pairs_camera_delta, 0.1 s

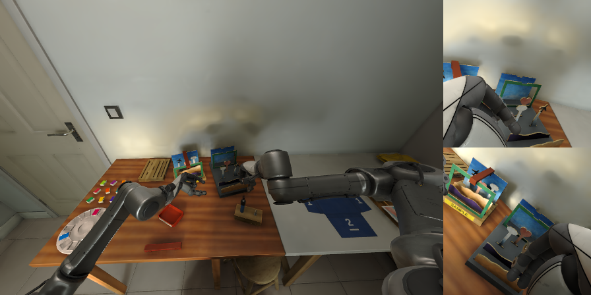R 103 156 618, 0 81 59, -32 -56 77, 29, tips 15 28 135, 25 73 135, 7 73 135, -10 43 71. L -78 163 611, 80 36 48, 21 59 -78, 22, tips 14 -24 134, 16 -77 135, 7 -47 80, -11 -43 71. Base. Camera 726, 0 -81 -59

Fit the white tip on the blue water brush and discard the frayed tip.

R: position x=+0 y=+3 z=+3 grip=+1 thumb thumb_x=+0 thumb_y=+0 thumb_z=-1 index index_x=+0 index_y=+0 index_z=+0 middle middle_x=+0 middle_y=+1 middle_z=+0 ring ring_x=+0 ring_y=+0 ring_z=+0 | L: position x=+48 y=+35 z=+34 rotation rx=-0.6 ry=+4.8 rz=+5.3 grip=+1 thumb thumb_x=+0 thumb_y=+0 thumb_z=+0 index index_x=+0 index_y=+0 index_z=+1 middle middle_x=+0 middle_y=+0 middle_z=+0 ring ring_x=+0 ring_y=+0 ring_z=+0 | base forward=+0 left=+0 turn_left=+0.0
